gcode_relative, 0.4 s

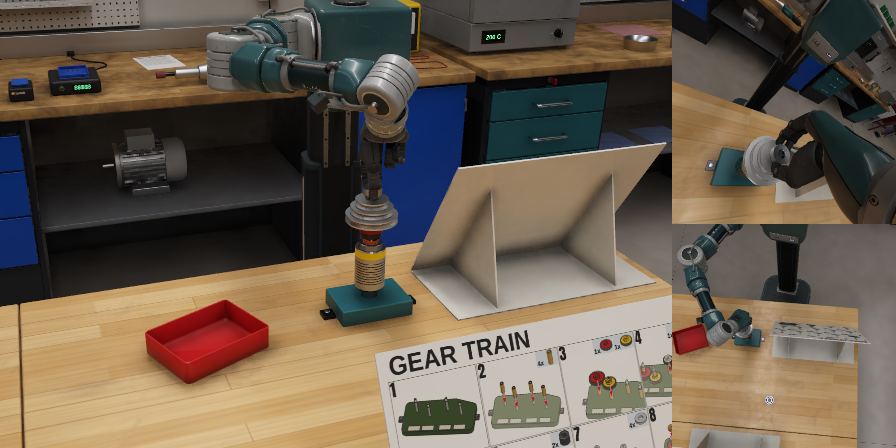R 539 -78 1091, 0 2 -100, -98 22 0, 25, tips 15 25 124, 24 65 125, 6 64 125, -10 42 56, -22 41 51. Base. Camera 1737 -420 1583, -89 21 -41, 22 97 1

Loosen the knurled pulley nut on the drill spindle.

G91 G1 X-0.7 Y0.9 Z1.3 A-0.5 B0.1 C30.7 S10.8
M100 (thumb) -0.7 -15.4 3.9
M100 (index) 1.1 7.3 1.7
M100 (middle) 0.1 6.1 1.8
